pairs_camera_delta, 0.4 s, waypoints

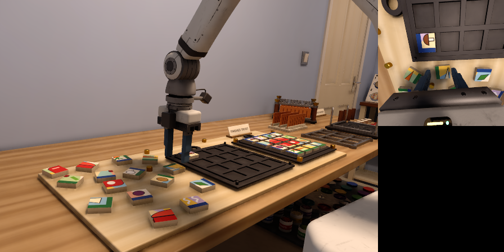R -32 74 770, -6 97 22, 71 20 -68, 52. Base. Camera 292, 6 -98 -21

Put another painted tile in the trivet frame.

position x=-6 y=+9 z=-10 rotation rx=-0.1 ry=-0.2 rz=+0.0
